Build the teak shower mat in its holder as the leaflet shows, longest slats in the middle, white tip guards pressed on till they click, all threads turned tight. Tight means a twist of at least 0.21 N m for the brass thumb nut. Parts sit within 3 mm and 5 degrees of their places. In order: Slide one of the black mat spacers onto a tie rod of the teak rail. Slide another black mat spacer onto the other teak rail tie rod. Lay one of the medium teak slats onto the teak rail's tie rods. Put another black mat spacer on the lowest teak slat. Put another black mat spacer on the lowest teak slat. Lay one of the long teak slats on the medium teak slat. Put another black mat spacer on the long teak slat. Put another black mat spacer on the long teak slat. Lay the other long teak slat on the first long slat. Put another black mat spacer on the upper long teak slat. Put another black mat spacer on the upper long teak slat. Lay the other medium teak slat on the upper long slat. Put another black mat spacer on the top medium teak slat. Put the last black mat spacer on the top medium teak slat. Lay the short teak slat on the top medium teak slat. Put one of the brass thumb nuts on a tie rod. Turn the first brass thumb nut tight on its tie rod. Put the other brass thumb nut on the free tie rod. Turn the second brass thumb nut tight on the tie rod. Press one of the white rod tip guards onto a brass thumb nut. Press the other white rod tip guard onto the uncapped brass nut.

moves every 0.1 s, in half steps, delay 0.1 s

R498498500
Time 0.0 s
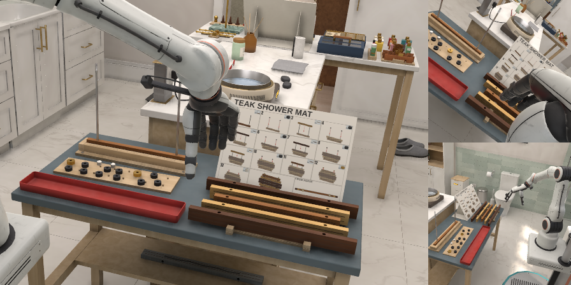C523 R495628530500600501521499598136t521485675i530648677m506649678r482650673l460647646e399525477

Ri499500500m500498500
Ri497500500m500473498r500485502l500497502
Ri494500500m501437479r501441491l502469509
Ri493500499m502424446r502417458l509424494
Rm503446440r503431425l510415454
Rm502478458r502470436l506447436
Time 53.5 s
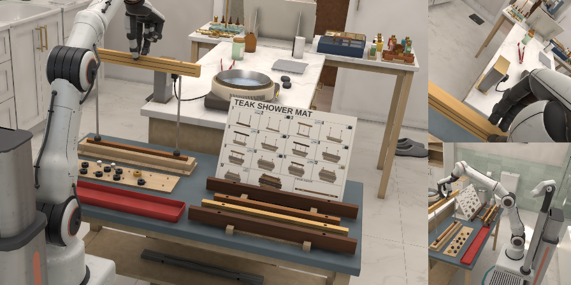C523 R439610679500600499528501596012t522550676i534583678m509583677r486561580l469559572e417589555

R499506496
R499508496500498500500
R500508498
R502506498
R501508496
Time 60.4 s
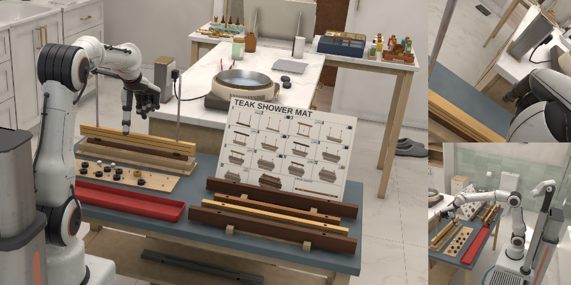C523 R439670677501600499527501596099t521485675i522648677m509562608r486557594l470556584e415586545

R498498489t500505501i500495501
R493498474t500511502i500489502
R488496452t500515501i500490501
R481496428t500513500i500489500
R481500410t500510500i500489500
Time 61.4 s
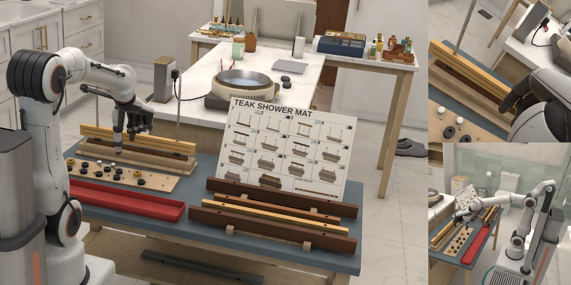C523 R436678645492600503527499596053t521515677i522616678m509562606r486557594l470556584e409583517

R542562446503500523500t500509490i501488480
R542564446505500524500t501510483i502490484
R542562448505500524500i502490491
R536550457506500518500t501504491i501497498
R523532470504500511500t501507494i500496500
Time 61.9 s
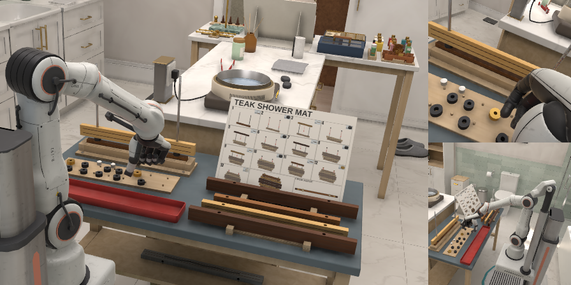C523 R446694630471595509527500596028t523530660i524597657m509562606r486557594l470556584e408583519

R509516486t500505498i500499500
R503506497t500504501i501494498m500500498r500500498l500500499
Rt500498499i500498500m499500500r499500500l500499500
R500500498500500500500t501501497r500500501
Rt501501497m500500501r500500501
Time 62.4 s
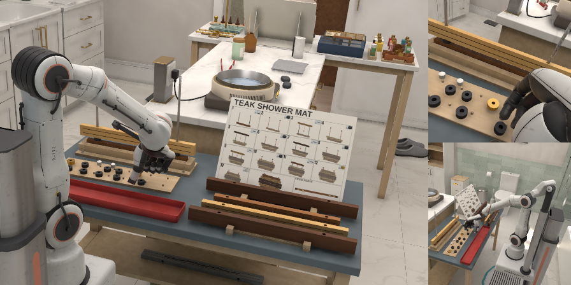C523 R447697628468594510527499596022t523534656i524593656m509561605r486557593l470555584e410583521

Rt501505499
Rt501507498i501494497m500500499r500500498l501501499
Rt501513496i502488495m500500496r500500496l501501497
R498500500t500501500i500499500m500501500r500501500l501500500
Ri499505502r500500502l500500502
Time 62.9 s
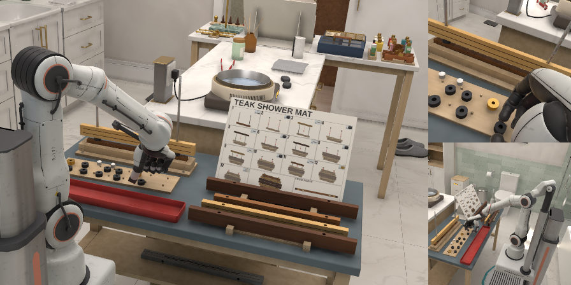C523 R448697628468594510527499596007t525545652i526586653m509561602r486557592l470556582e410583521

hold
R500500500t500498501m500500501l500500501
hold
hold
R506508510
R510518519
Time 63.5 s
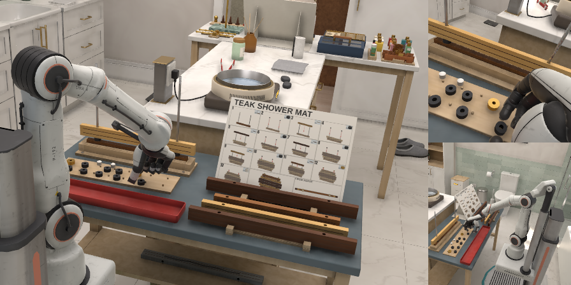C523 R447697628468594510527499596017t524540655i524593656m509562605r486557594l470555585e410583521

R510526521
R508528518500502500500
R506528511
R503524505
R500514500
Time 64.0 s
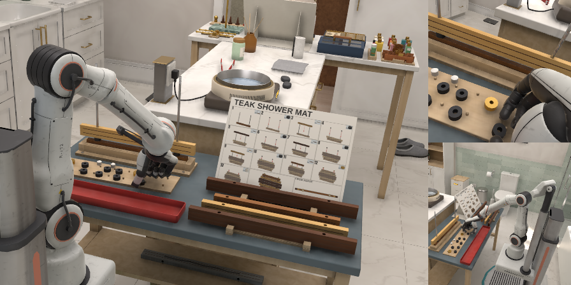C523 R450704632467594509527500596016t524540655i524593656m509562605r486557594l470555585e416583529

hold
hold
R500498498t500505500i500498500
Rt500507500i500496500
Ri500495500
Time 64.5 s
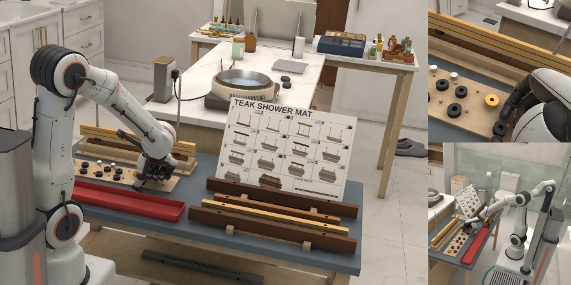C523 R450706632468594510528500596015t524541655i524593656m509562605r486557594l470555585e417583530

Ri501495500
Ri501495500
Rt500497499i500499499r500500499
Rt500500498i500498498m500500498r500500497l500500498
Rt501503498i501496498m500500495r500500496l501500496
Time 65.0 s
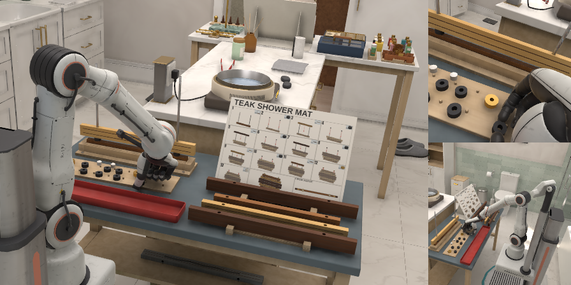C523 R450706632468594510528500596008t524545655i525588657m509562605r486557594l470555585e417583530

Rr500500496l501501496
Rt501506499i501495499m500500495r500500496l501501496
Rm500500496r500500496l501501496
Rm500500496r500501496
Rt500505498i500495498m500500496r500501496l500501497
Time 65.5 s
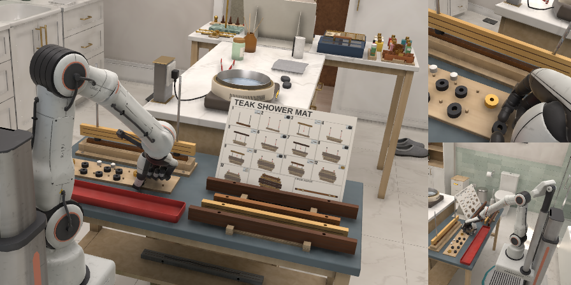C523 R450706632468594510528500596007t525546654i526586656m509562598r486557588l470557579e417583530

R500498500m500500496r500501496l500501497
R500484500m500500496r499501496l500501497
R498466500m500500496r499501497l500501497
R495452505
R487444512m500502498r500502498l500501498
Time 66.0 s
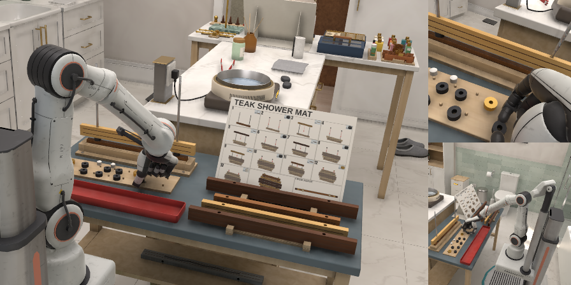C523 R450703633468594510528499596006t525547654i525586656m509562592r486558582l469558574e415583528

R474436525
R463426537
R455420546m500500499r499502499
R453418547
R451416549
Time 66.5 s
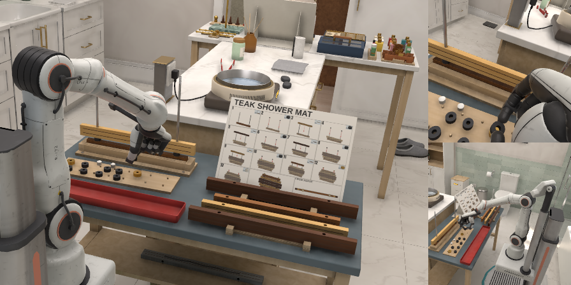C523 R442685640468594510528500596006t525547654i525585656m509564589r486560580l469559572e410583521

R453416547
R453414549
R453416547
R451416547
R451416547
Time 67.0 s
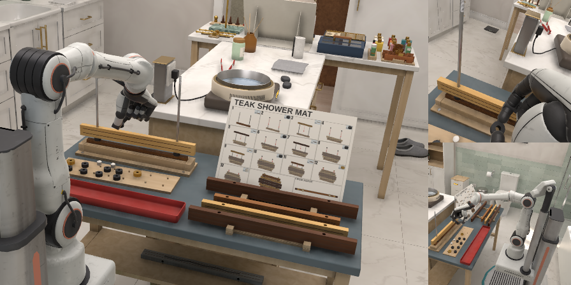C523 R429662654468594509528500596006t525547654i525585656m509564589r485561579l469559572e409583520

R453416549
R453416549
R453416547
R453416547
R454420549
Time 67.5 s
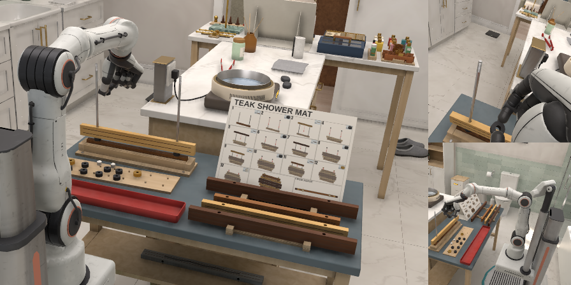C523 R416639667468594509528500596006t525547654i525585656m509564589r485561579l469559572e411583527

R460426553
R474446556
R488468555
R500486549
R506494538
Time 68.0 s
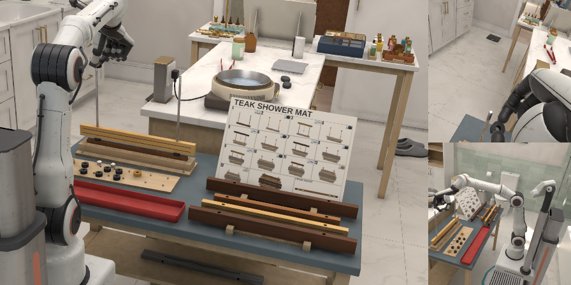C523 R407623682468594509527500596006t525547654i525585656m509564589r485561579l469559572e412585543

R508500520
hold
hold
R500496498502500500500
R500498498
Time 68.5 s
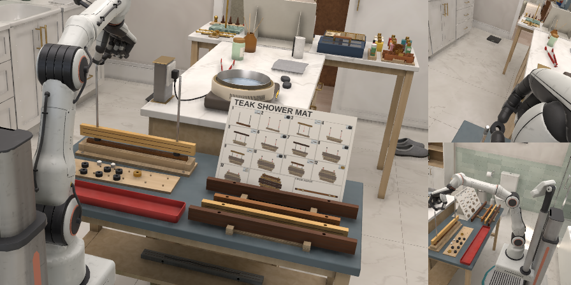C523 R408623687467594509527500596006t525547654i525585656m509564589r485561579l469559572e413587548

hold
hold
R503496497
hold
R501496496
hold
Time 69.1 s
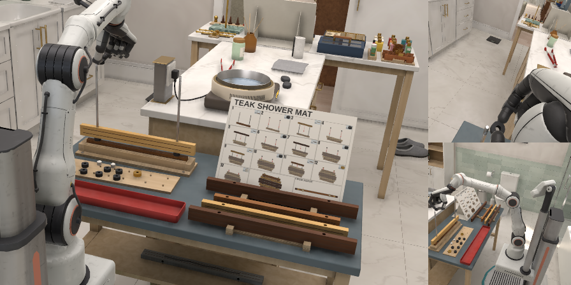C523 R408622687467594510527500596006t525547654i525585656m509564589r485561579l469559572e413587548

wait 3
R500498498498500500500
R498498500496500499500
R496496499496500499500
R496496499496500499500
R498498500496500499500
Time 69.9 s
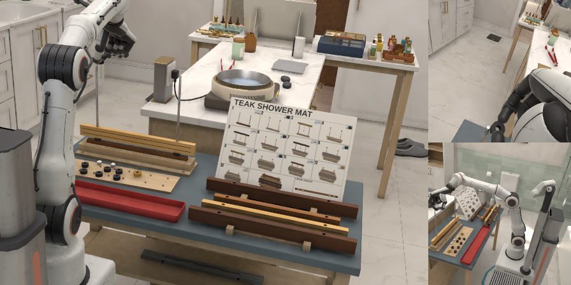C523 R407622687467594508527502596006t525547654i525585656m509564589r485561579l469559572e413587550

R498498500496500499500
R496498499496500499500
R496498499496500499500
R498498500
R498496500496498499500
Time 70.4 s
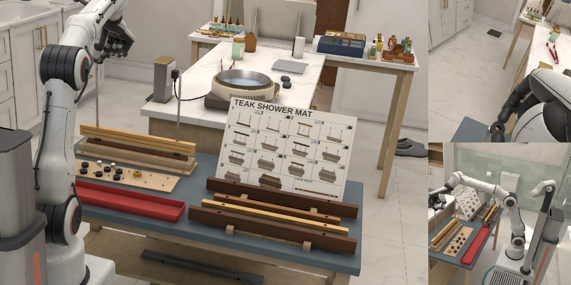C523 R407622688468595504527505596006t525547654i525585656m509564589r485561579l469559572e413588553

R498496500
R496498499496500499500
R497498497496500499500
R498496498496500499500
R498496500496500499500
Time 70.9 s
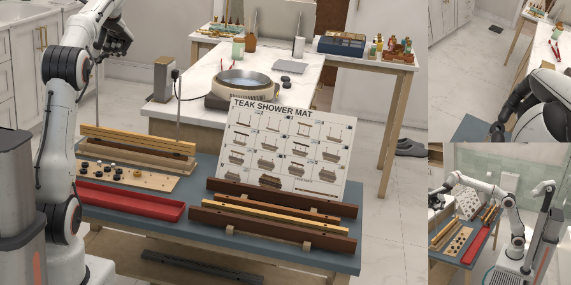C523 R406622688469595501527508596006t525547654i525585656m509564589r485561579l469559572e413589556

R498496500496500499500
R498500500496500499500
R498498500
R496498499496500499500
hold
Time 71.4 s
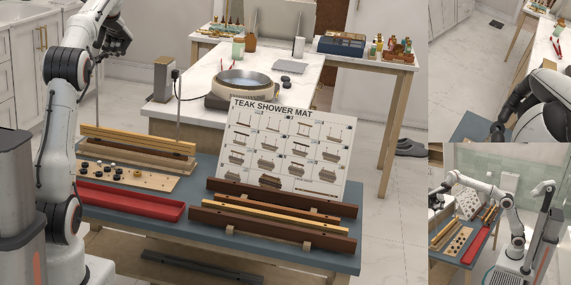C523 R405622688470595498527511596006t525547654i525585656m509564589r485561579l469559572e413591559

R498498500496500499500
R498496498496500499500
R496498499
R498502498498500500500
R500506498
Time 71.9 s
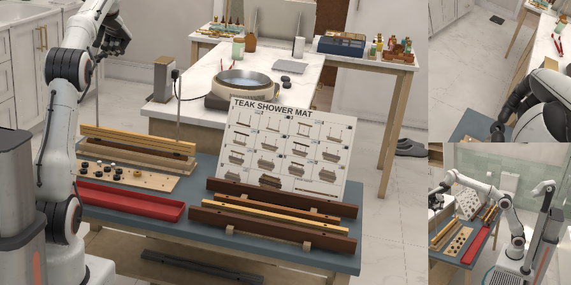C523 R404622689470595494527514595006t525547654i525585656m509564589r485561579l469559572e413592562

R500510498
R500510498
R500508498
R502508498
R503508497
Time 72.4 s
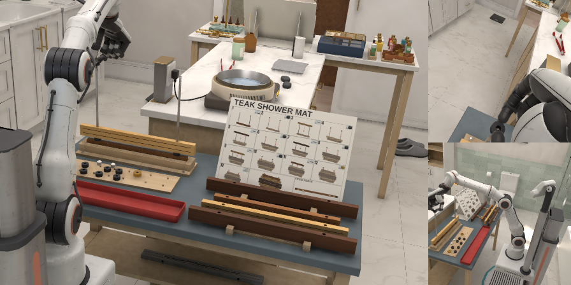C523 R404625689470595494527515595006t525547654i525585656m509564589r485561579l469559572e413592562

R501510496
R500510498
R500508498
R501508496
R501508496
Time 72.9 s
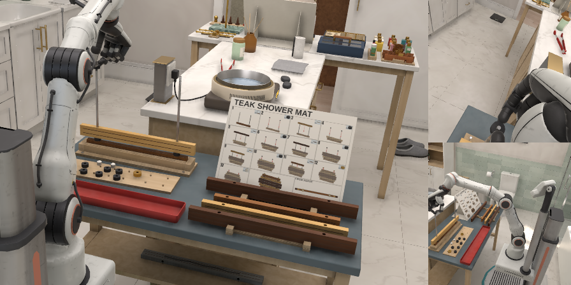C523 R404628689470595494527515595006t525547654i525585656m509564589r485561579l469559572e413592561

R500508498
R502508498
R502508498
hold
hold
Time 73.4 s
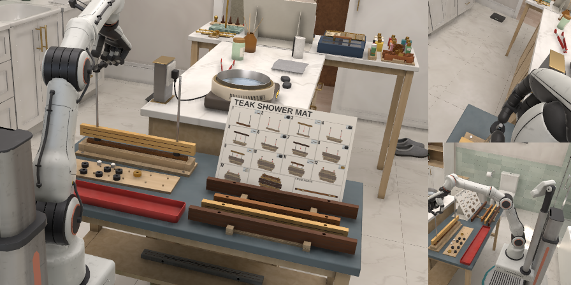C523 R404631689470595494527515595006t525547654i525585656m509564589r485561579l469559572e412591560

hold
R501510496
R500528498
R500550498
R500566498
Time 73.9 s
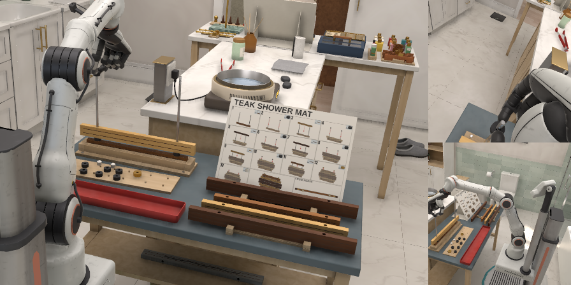C523 R404635689471595494527515595006t525547654i525585656m509564589r485561579l469559572e412591559

R501580496
R501588496
R501592496
R501592496
R501592496
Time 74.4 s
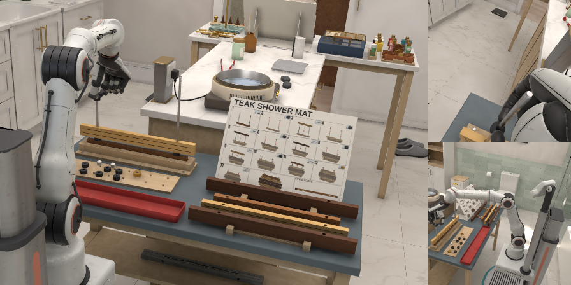C523 R404659689470595493527515595006t525547654i525585656m509564589r485561579l469559572e412590557

R500588498
R500572498
R500556498t500505499i501494498
R501538496
R501526496
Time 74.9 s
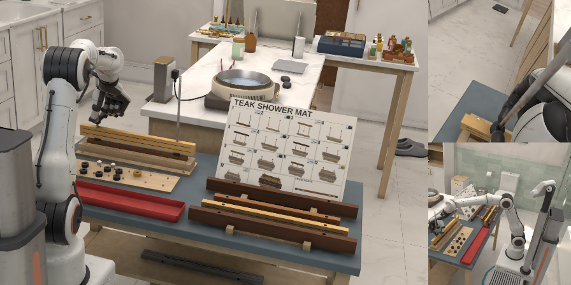C523 R404679689470595493527515595006t525547654i525585656m509564589r485561579l469559572e412591559

R500510498
hold
R500498498
hold
Rt501504499i501496498
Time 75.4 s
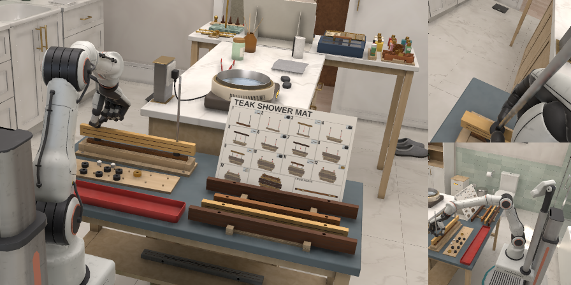C523 R404681689470595494528515595006t525547654i525585656m509564589r485561579l469559572e412591560

Rt500501499i500499499
Rt500499500i500501500
Rt500498500
Rt500497500i500502500
Rt500497500i500503500
Rt500494500i499506500m500499503r500499502l500499502
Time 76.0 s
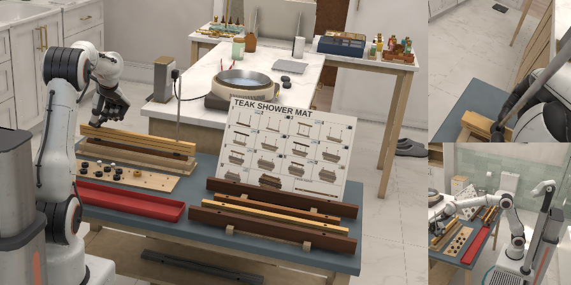C523 R404681689470595494528515595008t525545654i525586656m509564589r485561579l469559572e412591560

Ri499506500m500499508r500500505
Rm500497510r500498505l501497507
Rm500499510r500497509l501499504
Rm500500508l501498507
Rr500501505l501499506
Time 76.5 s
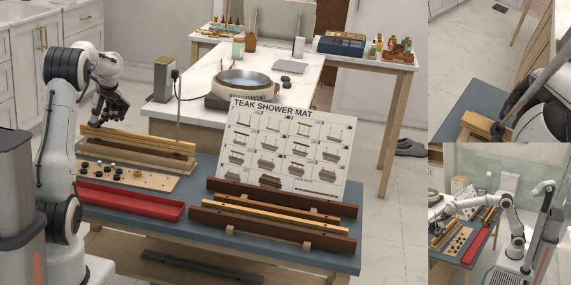C523 R404681689470595494528515595016t525539654i524593656m509561599r485559586l469557578e412591560

R504496499m500501503r500500503l501499505
R513486495r500500503
R525478487r500499502l501500501
R526474473
R520476457
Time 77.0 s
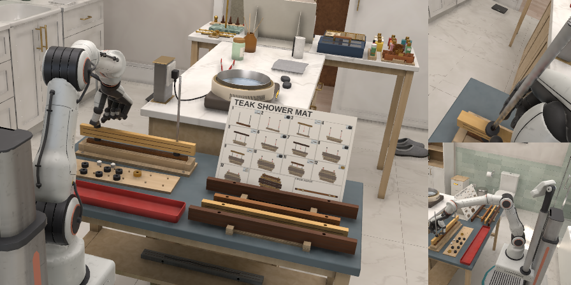C523 R407679688471595494528514595017t525539654i524593656m509562605r486558593l470556584e413591558

R502476435
R485484417
R478494411500504498500
R478504413500508498500
R479520426504518501500
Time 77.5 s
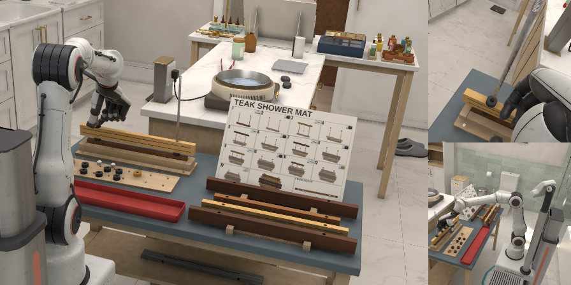C523 R406675670471596496529513595017t525539654i524593656m509562605r486558593l470555584e412585541

R482534441506526501500
R484542451506530499500
R485538458506528499500
R484536460506526499500
R486534462506526499500
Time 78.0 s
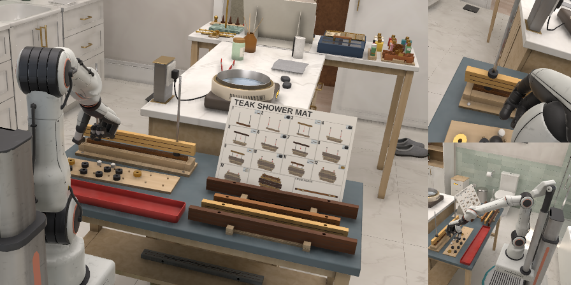C523 R401684656471595509550508586017t525539654i524593656m509562605r486558593l470555584e410583524

R486534462506526499500
R486536462506526499500
R486536462506526499500
R485534464506524499500
R489526473504520499500
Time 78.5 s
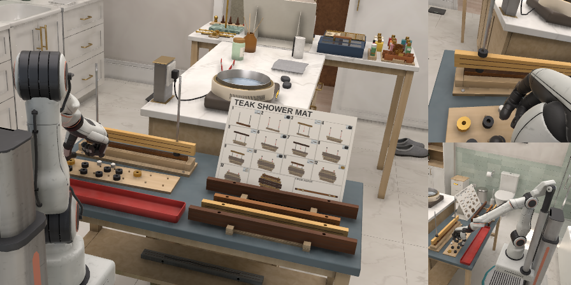C523 R397693646475594521570502572017t525539654i524593656m509562605r486558593l470555584e411583517

R494516482502514500500
hold
hold
R500500500
hold
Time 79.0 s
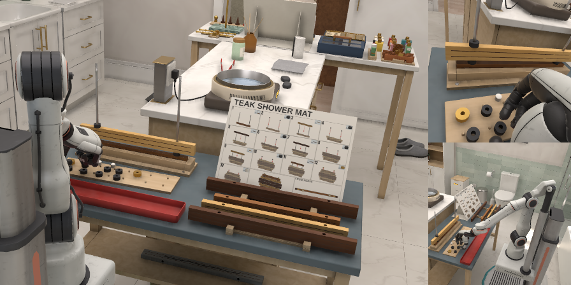C523 R396697642478594526577500564017t525539654i524593656m509562605r486558593l470555584e411583517

hold
hold
hold
R502500502
hold
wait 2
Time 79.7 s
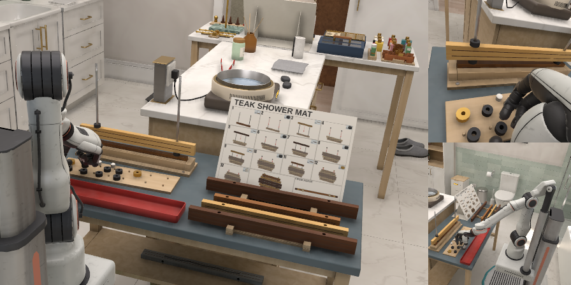C523 R395698643477594526577501564017t525539654i524593656m509562605r486558593l470555584e411583518

R512508503
R521518509502500500500
R523526509
R519528508
R513528505
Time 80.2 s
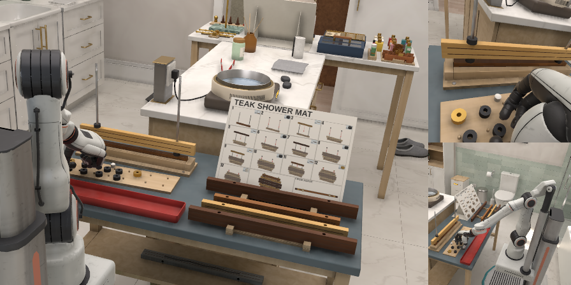C523 R399701644477594526577501564017t525539654i524593656m509562605r486558593l470555584e410583521

R506524501
R502512498
R500504498
hold
Rt500503500i500498500
